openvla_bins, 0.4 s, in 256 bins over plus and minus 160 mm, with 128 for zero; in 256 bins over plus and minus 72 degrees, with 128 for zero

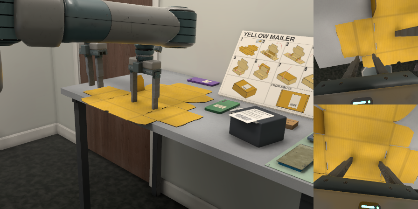R -47 -8 1266, -2 95 31, 71 23 -67, 103. L -246 -84 1345, 4 96 26, 71 15 -69, 50. Base. Camera 403, 2 -95 -31

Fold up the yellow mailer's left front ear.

128 128 128 128 128 128 207 121 133 124 129 128 129 100 128 128 128
